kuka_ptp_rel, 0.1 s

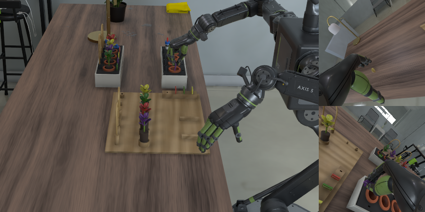R joints 78 90 -89 118 55 -44 43, 452 -403 131, 13 -1 -99, 99 0 13, 0, tips 15 38 124, 24 52 126, 6 53 125, -10 43 56, -22 42 51. L joints 46 107 -34 128 80 -66 48, 367 421 258, 0 0 -100, -96 -26 0, 96, tips 15 12 123, 21 -106 124, 4 -106 125, -13 -107 122, -28 -104 102. Torso joints 357. Base. Camera 576 1563 1008, -3 -87 -49, -100 1 3

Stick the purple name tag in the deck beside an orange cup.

R: PTP_REL {A1 -0.82, A2 2.93, A3 0.24, A4 -1.42, A5 3.40, A6 3.28, A7 -5.16}
